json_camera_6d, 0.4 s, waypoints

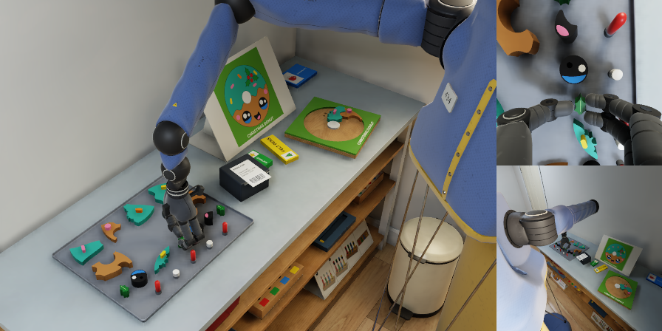R -190 211 1725, 0 78 62, 64 48 -60, 16, tips 0 -20 159, 15 18 160, -15 19 160. Camera 1276, 1 -78 -63
{"arm": {"position": [-0.190, 0.211, 1.725], "rotation": [0.771, -0.394, 0.499, 0.636, 0.482, -0.602], "gripper": 0.016, "thumb": [0.000, -0.020, 0.159], "index": [0.015, 0.018, 0.160], "middle": [-0.015, 0.019, 0.160]}}

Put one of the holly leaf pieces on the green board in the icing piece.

{"arm": {"position": [-0.190, 0.211, 1.725], "rotation": [0.772, -0.393, 0.500, 0.636, 0.482, -0.603], "gripper": 0.006, "thumb": [0.000, -0.015, 0.159], "index": [0.015, 0.014, 0.161], "middle": [-0.015, 0.014, 0.160]}}
